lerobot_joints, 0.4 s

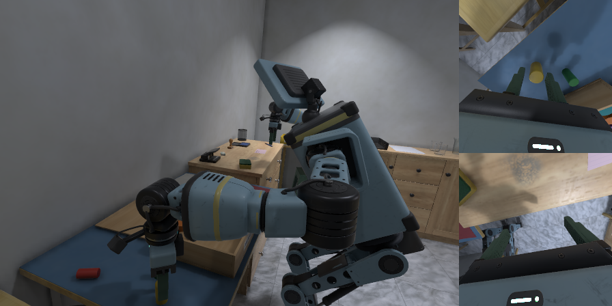R joints -54 89 112 123 104 -110 35, 357 -446 190, 0 0 -100, 0 -100 0, 110. L joints 103 93 -73 90 91 -85 37, 404 629 45, 1 0 -100, 64 -77 1, 42. Torso joints 299. Base. Camera 141 978 462, 32 -91 -25, -94 -34 5
{"right_j1.pos": -53.7, "right_j2.pos": 89.5, "right_j3.pos": 111.9, "right_j4.pos": 122.9, "right_j5.pos": 103.8, "right_j6.pos": -110.2, "right_j7.pos": 34.9, "right_grip.pos": 100, "left_j1.pos": 102.7, "left_j2.pos": 92.6, "left_j3.pos": -73.2, "left_j4.pos": 89.8, "left_j5.pos": 91.1, "left_j6.pos": -85.1, "left_j7.pos": 37.2, "left_grip.pos": 38, "t1.pos": 299.2, "forward.pos": 0.0, "left.pos": 0.0, "turn_left.pos": 0.0}

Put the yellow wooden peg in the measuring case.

{"right_j1.pos": -53.7, "right_j2.pos": 89.5, "right_j3.pos": 111.9, "right_j4.pos": 122.9, "right_j5.pos": 103.8, "right_j6.pos": -110.2, "right_j7.pos": 34.8, "right_grip.pos": 100, "left_j1.pos": 102.7, "left_j2.pos": 92.6, "left_j3.pos": -73.1, "left_j4.pos": 89.8, "left_j5.pos": 91.1, "left_j6.pos": -85.3, "left_j7.pos": 37.2, "left_grip.pos": 16, "t1.pos": 299.2, "forward.pos": -0.1, "left.pos": -0.1, "turn_left.pos": 0.0}
